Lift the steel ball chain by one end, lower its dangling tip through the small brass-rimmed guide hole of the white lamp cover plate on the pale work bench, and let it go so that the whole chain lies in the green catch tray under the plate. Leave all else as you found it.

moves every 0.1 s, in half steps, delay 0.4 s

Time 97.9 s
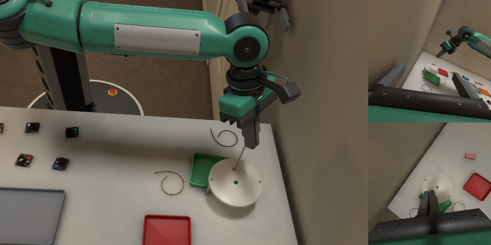C550 R549627341528592473431500428002e440576364 L565608424503507400403476495110e537605569

R496532501
R496520501
R496510499
hold
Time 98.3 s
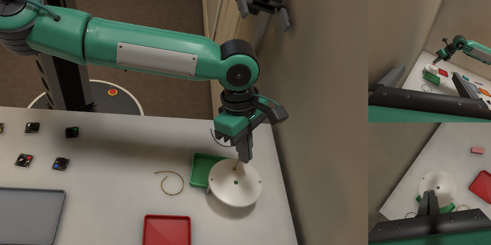C550 R549640341528592473431500428002e441581367 L565608424503507400403476495110e537605569

hold
hold
R497498501
R497498501500500500523
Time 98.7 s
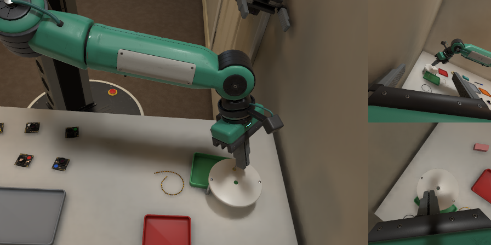C550 R549644340528592473431500428002e441583368 L565608424503507400403476495110e537605569

hold
hold
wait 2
R494496506500496500500
R489496515500492500500
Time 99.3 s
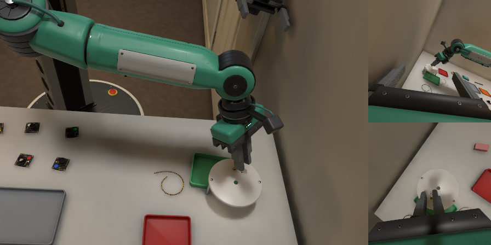C550 R549644341528592473431500428024e441584369 L565608424503507400403476495110e537605569

R480494529500484500500
R473492540500478500500e466520481
R467492551500472500500
R465494558500468500500
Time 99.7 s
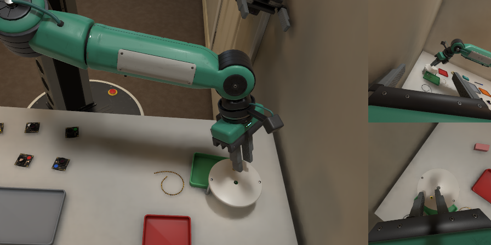C550 R549644341528592474432500427025e441584368 L565608424503507400403476495110e537605569

R467508559500466500500
R471524552502466501500
R482544530502466501500
R493558510500466500500
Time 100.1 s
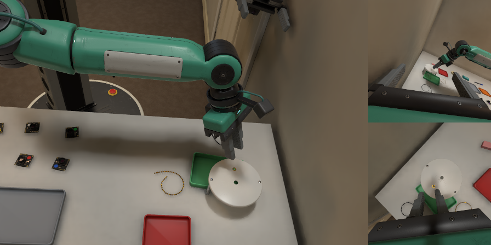C550 R544643350532592478444500417025e432587363 L565608424503507400403476495110e537605569

R498556499500472500500
R499542497502478501500
R498526499502486501500
R498514499500492500500
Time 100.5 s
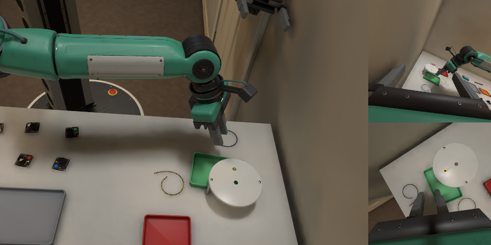C550 R538648360536592487467500406025e425592360 L565608424503507400403476495110e537605569

R498504499
hold
hold
R496508501
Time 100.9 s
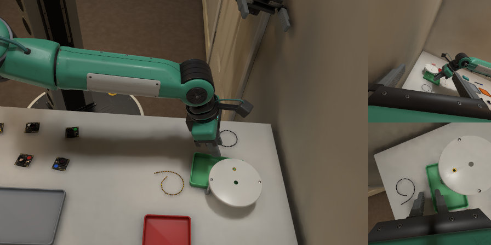C550 R538658360537593494484500401025e425595362 L565608424503507400403476495110e537605569

R496520501
R498524499
R498520499
R497514501
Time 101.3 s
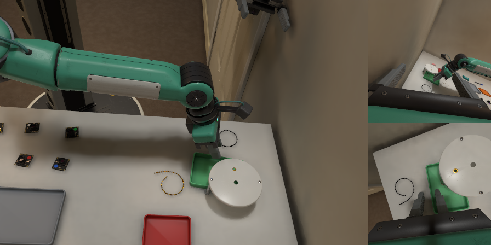C550 R539659360537593495485500401025e425595363 L565608424503507400403476495110e537605569

R497508501
hold
R497500501
R498498499500498500475
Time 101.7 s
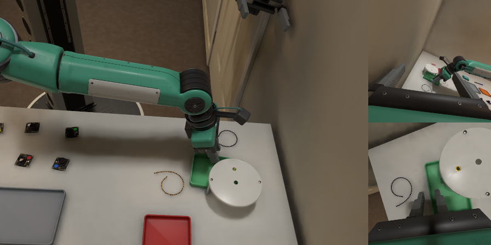C550 R538664359537593495486500401025e426597364 L565608424503507400403476495110e537605569

hold
hold
hold
R496496501
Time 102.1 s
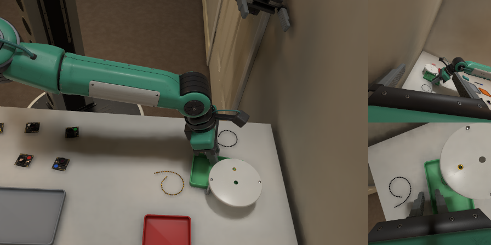C550 R539665360537593495485500401025e426598365 L565608424503507400403476495110e537605569

R496486501
R496474501
R492474506
R484484512
